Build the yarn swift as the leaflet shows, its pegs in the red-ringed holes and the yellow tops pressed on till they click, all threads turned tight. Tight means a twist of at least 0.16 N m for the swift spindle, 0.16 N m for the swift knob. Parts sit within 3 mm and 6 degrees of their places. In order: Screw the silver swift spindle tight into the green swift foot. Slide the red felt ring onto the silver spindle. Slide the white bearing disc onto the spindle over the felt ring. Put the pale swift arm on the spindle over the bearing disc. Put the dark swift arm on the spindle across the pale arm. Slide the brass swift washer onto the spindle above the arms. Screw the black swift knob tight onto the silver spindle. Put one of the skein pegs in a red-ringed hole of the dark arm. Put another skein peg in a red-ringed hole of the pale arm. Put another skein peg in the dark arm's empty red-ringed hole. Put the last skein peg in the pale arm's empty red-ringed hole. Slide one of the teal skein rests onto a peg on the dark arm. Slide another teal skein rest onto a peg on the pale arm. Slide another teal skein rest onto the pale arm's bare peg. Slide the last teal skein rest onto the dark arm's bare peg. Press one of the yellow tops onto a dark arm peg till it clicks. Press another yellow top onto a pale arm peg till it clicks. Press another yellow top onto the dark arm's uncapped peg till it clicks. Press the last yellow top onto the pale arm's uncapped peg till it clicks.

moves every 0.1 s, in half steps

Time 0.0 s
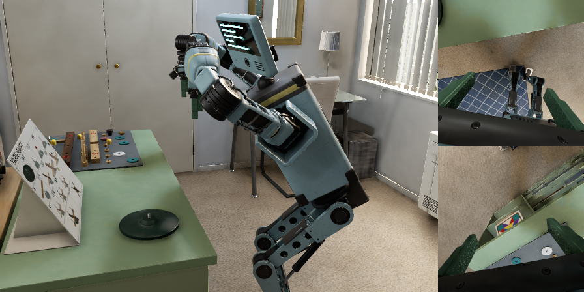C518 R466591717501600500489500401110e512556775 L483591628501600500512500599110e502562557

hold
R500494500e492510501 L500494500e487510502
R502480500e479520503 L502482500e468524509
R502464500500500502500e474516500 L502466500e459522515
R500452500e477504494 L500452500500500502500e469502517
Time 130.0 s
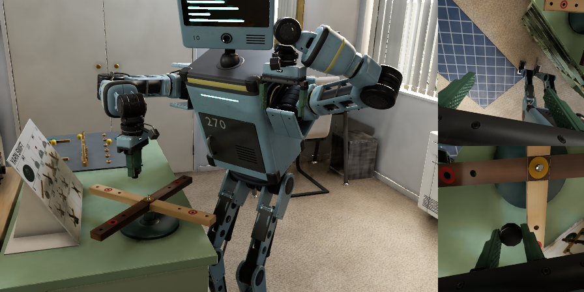C518 R436623562500600500468501405031e404568635 L544567543500600500423500563110e612549545

R541492406500476500500
R537492415498478502500
R528498434498484502500
R518504454498488500500
R508514475
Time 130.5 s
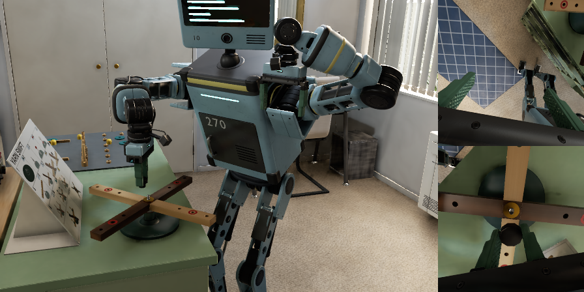C518 R444623545500600501483501401031e423569619 L544567543500600500423500563110e612549545

R502518490
R498514498
R498506500
hold
hold
R513500498
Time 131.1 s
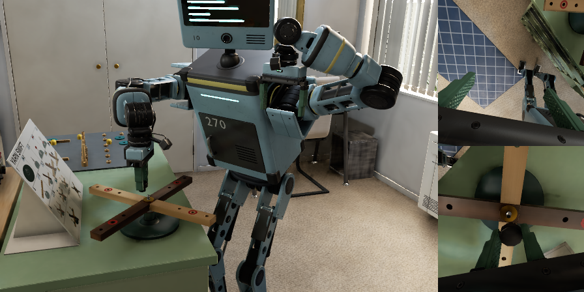C518 R444625543500600500484500401031e424570618 L544567543500600500423500563110e612549545

R523502496
R525508496
R517514497
R506514499
R500508500
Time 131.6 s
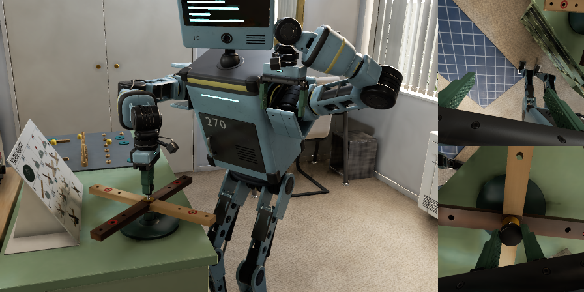C518 R449628543500600500484500401031e426572616 L544567543500600500423500563110e612549545

R498506500
R498506500
R500510500
R500512500
hold
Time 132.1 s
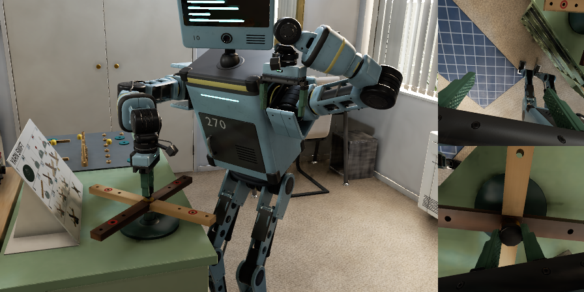C518 R449630543500600500484500401031e426573616 L544567543500600500423500563110e612549545

R500502500
hold
hold
R500502500500542500500
R500502500500586500500
R500502500500604500500
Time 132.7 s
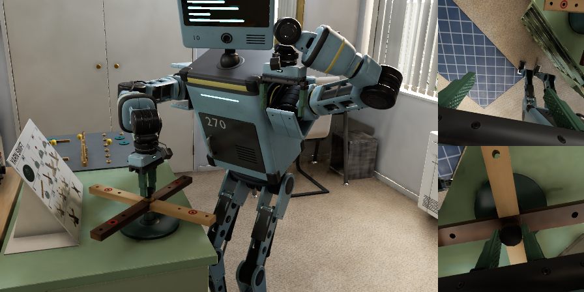C518 R449630543500600500447500415031e426573616 L544567543500600500423500563110e612549545

R500502500500606500500
R500502500500606500500e502492498
R500502500500604500500
R500502500498604500500
R500502500498606500500
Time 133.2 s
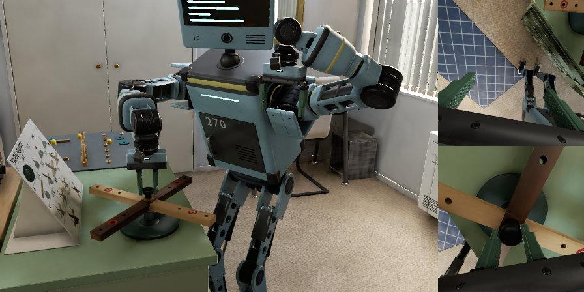C518 R449630543500600500400500496031e426571616 L544567543500600500423500563110e612549545

R500502500500606500500
R500502500500606500500
R500502500498604500500
R500502500498606498500
R500502500500606498500
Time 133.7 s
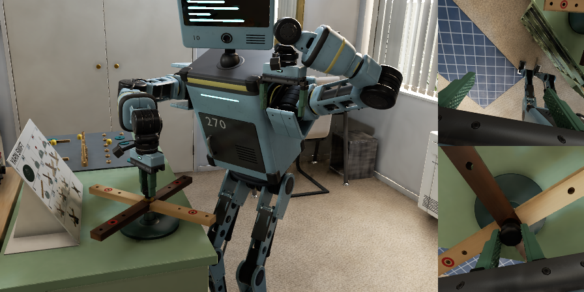C518 R449630543500600500441500581031e426571616 L544567543500600500423500563110e612549545

R500502500500604498500
R500502500498604498500
R500502500498606500500
R500502500498606500500
R500502500498604500500
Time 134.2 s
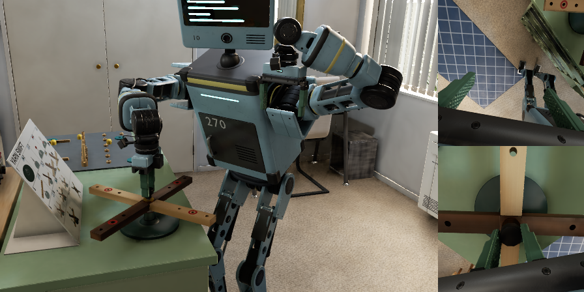C518 R449630543500600501524499597031e427570616 L544567543500600500423500563110e612549545

R500504500498606500500e500490500
R500504500498598500500
R500502500498562500500
hold
hold
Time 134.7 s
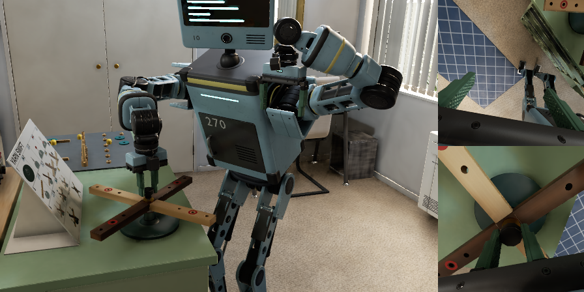C518 R449630543500600501579499561031e427569616 L544567543500600500423500563110e612549545

hold
R500502500498466502510
R500502500498428502500
R498502500500404500500
R498500500500394500500
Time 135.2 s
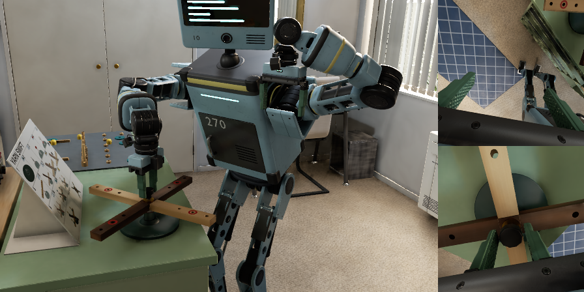C518 R448631543500600501537499593041e427569616 L544567543500600500423500563110e612549545

R500500500500388500500
R500500500500388502500
R500500498500390502500
R500500500500388500500
R500500500500388500500
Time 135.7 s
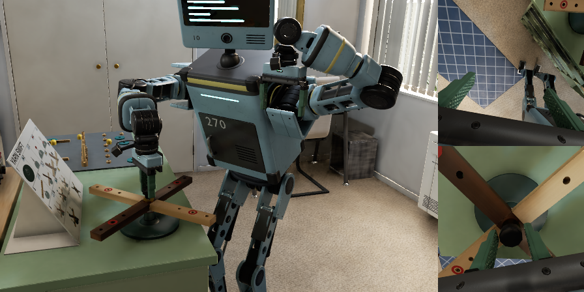C518 R449630543500600500447500585041e426571616 L544567543500600500423500563110e612549545

R500500500500388500500
R500500500500388502500
R500500500500388502500
R500500500502390500500
R500500500502388500500
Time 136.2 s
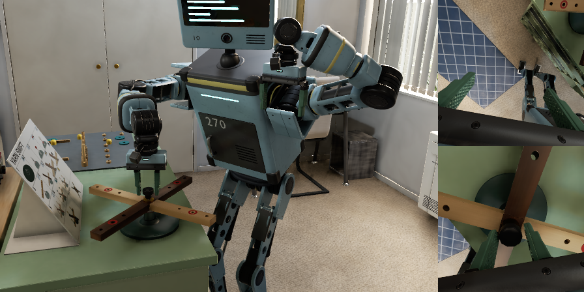C518 R448630543500600500401500488041e426572616 L544567543500600500423500563110e612549545

R500500500500388500500
R500500500500388500500
R500500500500388500500
R500500500500388500500
R500500500500388502500
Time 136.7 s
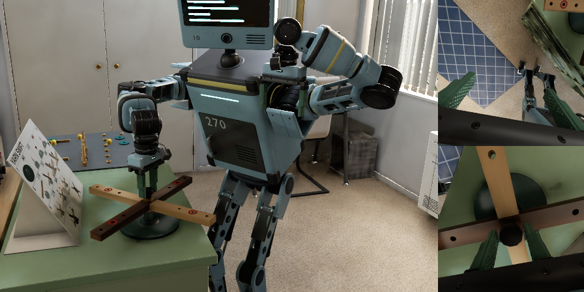C518 R448630543500600500451500413041e426573616 L544567543500600500423500563110e612549545

R500500500500388502500
R500500500502388500500
R500502500502388500500
R500502500500388500500
R500500500500388500500
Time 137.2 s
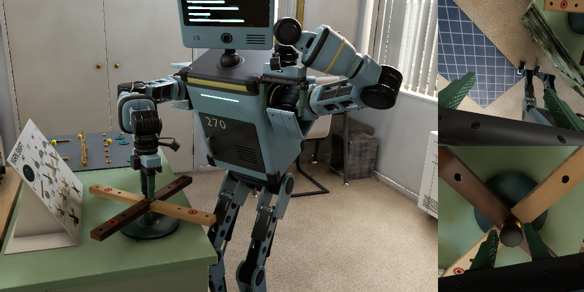C518 R448631543500600500559500419041e426574616 L544567543500600500423500563110e612549545

R500498500500388500500
R500500500500394502500
R500500500500418502500
R500500500502448500500
R500500500502474500500
